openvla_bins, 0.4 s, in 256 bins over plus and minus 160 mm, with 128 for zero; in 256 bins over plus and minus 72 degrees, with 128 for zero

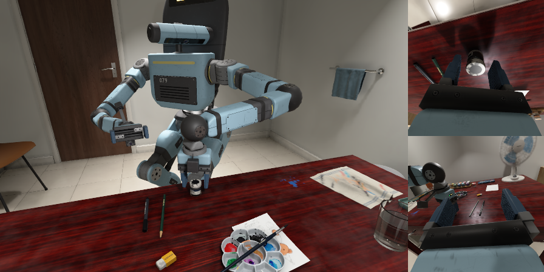R -246 -4 726, 38 12 -92, -92 15 -37, 94. L -26 140 672, 1 94 35, 99 3 -11, 56. Camera 1163, -1 -94 -35

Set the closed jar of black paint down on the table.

128 128 128 128 128 128 255 129 106 124 128 128 128 193
